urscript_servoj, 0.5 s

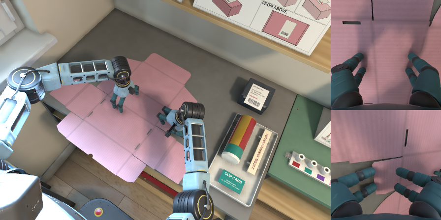R joints 63 9 -56 56 -112 83 127, 580 -12 12, 1 37 -93, 1 93 37, 35, tips 19 -26 110, 19 25 109, -19 24 109, -19 -26 110. L joints 87 33 -99 70 -89 79 36, 571 210 16, 0 1 -100, 100 0 0, 93, tips 19 54 131, 19 -55 131, -19 -55 131, -19 55 131. Torso joints 604. Base. Camera 182 -206 940, 42 23 -88, 56 -83 5
servoj([1.0937, 0.1515, -0.9696, 0.9688, -1.9499, 1.4509, 2.2097]) # right
rq_move(175) # right
set_thumb([0.019, -0.026, 0.110]) # right
set_index([0.019, 0.025, 0.109]) # right
set_middle([-0.019, 0.024, 0.109]) # right
set_ring([-0.019, -0.026, 0.110]) # right
servoj([1.5174, 0.5844, -1.7356, 1.2179, -1.5516, 1.3734, 0.6315]) # left
rq_move(42) # left
set_thumb([0.019, 0.054, 0.131]) # left
set_index([0.019, -0.055, 0.131]) # left
set_middle([-0.019, -0.055, 0.131]) # left
set_ring([-0.019, 0.055, 0.131]) # left
set_torso([0.604])
set_base([0.000, 0.000, 0.0000])

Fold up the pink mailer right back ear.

servoj([1.1871, 0.0761, -0.9630, 0.9327, -1.9339, 1.5067, 2.2696]) # right
rq_move(195) # right
set_thumb([0.019, -0.023, 0.109]) # right
set_index([0.019, 0.021, 0.108]) # right
set_middle([-0.019, 0.020, 0.108]) # right
set_ring([-0.019, -0.021, 0.109]) # right
servoj([1.4994, 0.5752, -1.7387, 1.1997, -1.5498, 1.3562, 0.6238]) # left
rq_move(46) # left
set_thumb([0.019, 0.054, 0.132]) # left
set_index([0.019, -0.053, 0.132]) # left
set_middle([-0.019, -0.053, 0.131]) # left
set_torso([0.603])
set_base([0.000, 0.000, 0.0005])
